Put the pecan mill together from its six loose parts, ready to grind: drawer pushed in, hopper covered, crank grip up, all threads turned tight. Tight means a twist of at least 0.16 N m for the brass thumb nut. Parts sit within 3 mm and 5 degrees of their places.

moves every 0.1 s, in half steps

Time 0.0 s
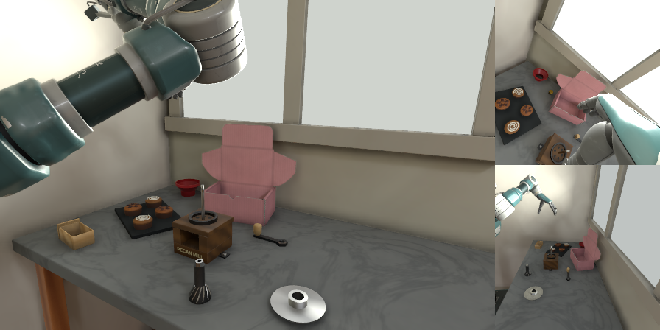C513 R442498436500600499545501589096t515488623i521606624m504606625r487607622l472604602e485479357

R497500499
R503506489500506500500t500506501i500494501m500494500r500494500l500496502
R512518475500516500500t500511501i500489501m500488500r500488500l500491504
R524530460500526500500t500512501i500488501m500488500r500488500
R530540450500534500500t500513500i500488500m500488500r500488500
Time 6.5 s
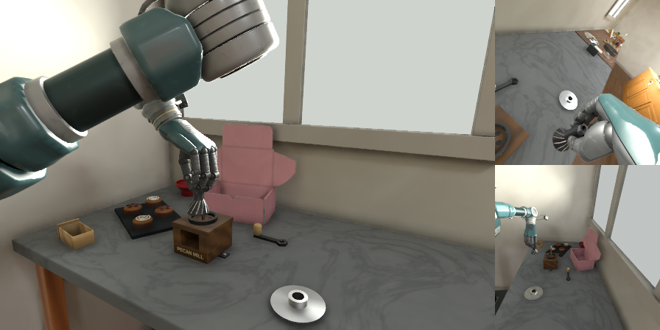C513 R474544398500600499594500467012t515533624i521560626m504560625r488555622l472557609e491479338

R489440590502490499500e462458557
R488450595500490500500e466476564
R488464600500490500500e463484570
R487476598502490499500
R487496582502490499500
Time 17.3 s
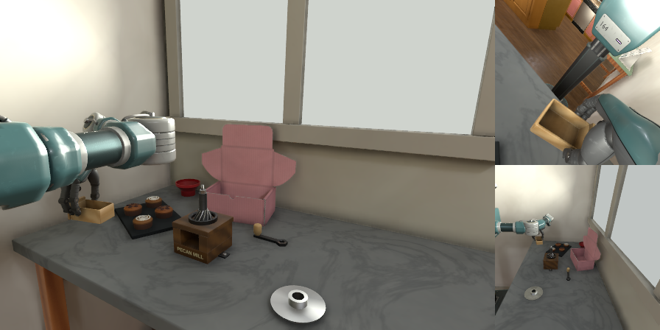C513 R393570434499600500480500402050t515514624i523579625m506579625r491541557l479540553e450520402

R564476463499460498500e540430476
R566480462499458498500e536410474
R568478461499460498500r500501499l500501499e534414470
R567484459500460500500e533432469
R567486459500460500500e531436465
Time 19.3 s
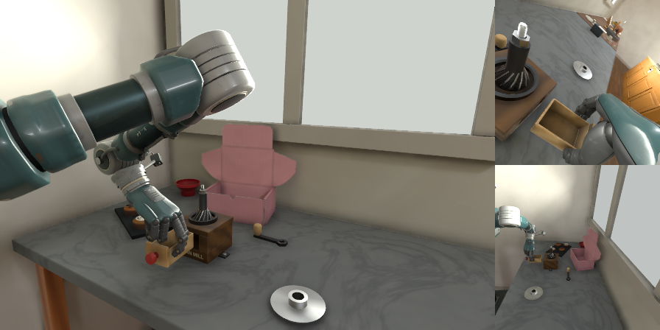C513 R455581399500600499592500461050t515514624i523579625m506579625r490542556l478542551e486491366

R497514499
hold
hold
hold
R496498502
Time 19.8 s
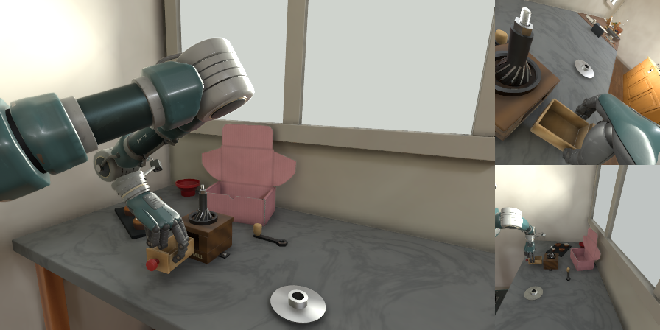C513 R455583399500600500592500460050t515514624i523579625m506579625r490542556l478542551e486493367

hold
R496498500
R496498500
hold
hold
hold
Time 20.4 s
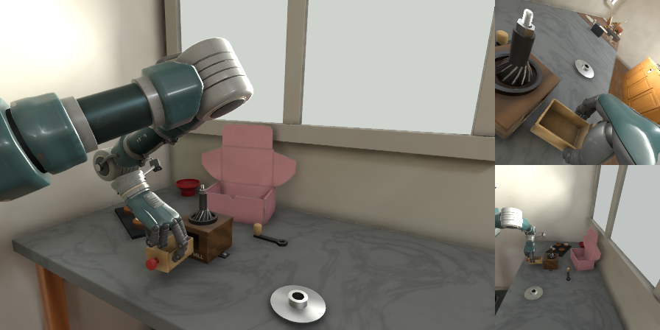C513 R454583399500600500592500460050t515514624i523579625m506579625r490542556l478542551e485492367

R499500503
R504500507
R505500509502498499500
R505498509t502537490r500501500
R502498508
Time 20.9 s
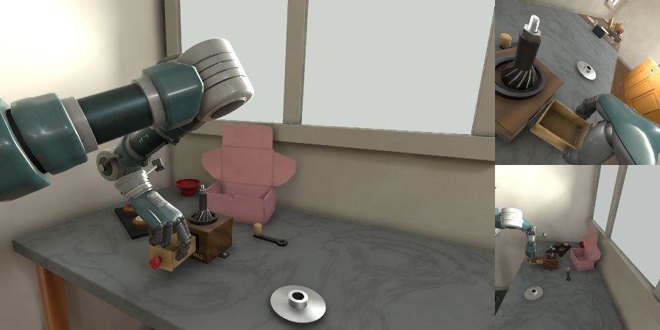C513 R456583401500600500592500461050t515514624i523579625m506579625r490543556l478542551e485493367

R503498510
R503500505
R504500500
R504498498500502500500
R499498503500504500500
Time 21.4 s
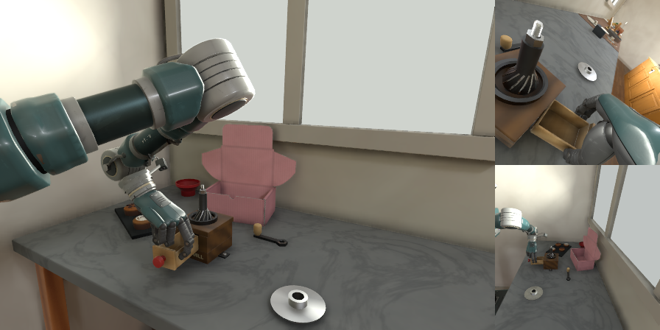C513 R457583402500600500592500461050t514514624i523579625m506579625r490543556l478542551e486493367

R496498509499508498500
R494498510499510498500
R495498512500510500500
R497498511502510499500
R497500511
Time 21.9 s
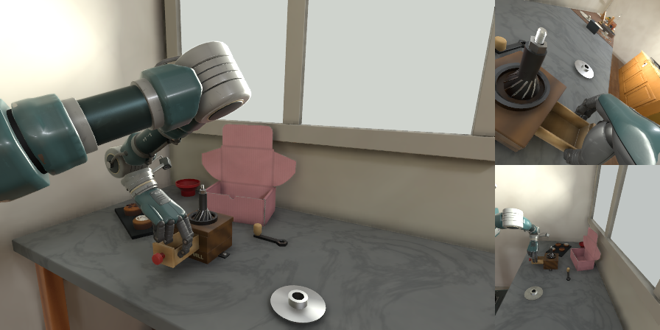C513 R457583404501600500588499453050t514514624i523579625m506579625r490543556l478542551e484493369

R498500508500502500500
hold
hold
hold
R501498511502500499500
R507498521502502499500
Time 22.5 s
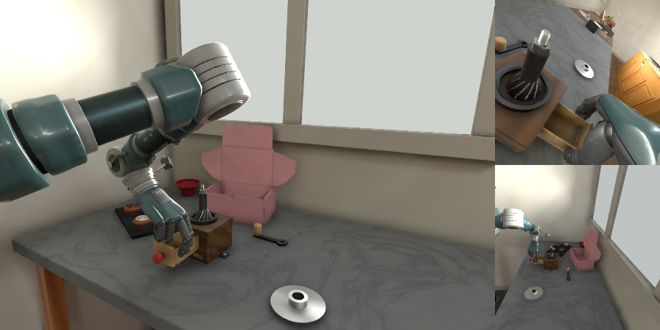C513 R457583405501600500588499452050t514514624i523579625m506579625r490543556l478542551e484494370

R513500527
R513500529t505537490
R513498527
R512498526
R507498517
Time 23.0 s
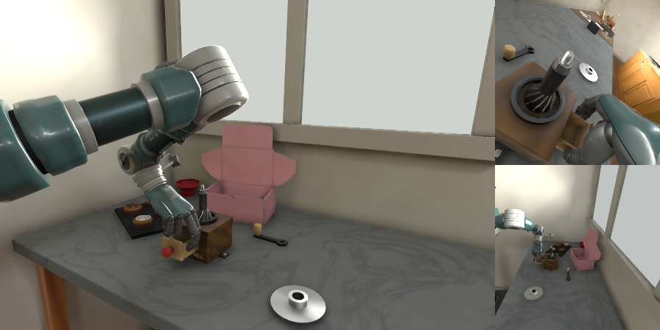C513 R460583412501600500587499451050t514514624i523579625m506579625r490543556l478542551e483495371

hold
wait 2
Rt502520497i500489499m500490498
R496496502t499500500i500499500m500499500
R496496500t500499500i500501500m500501500
R491498491t500499500i500501500m500501500
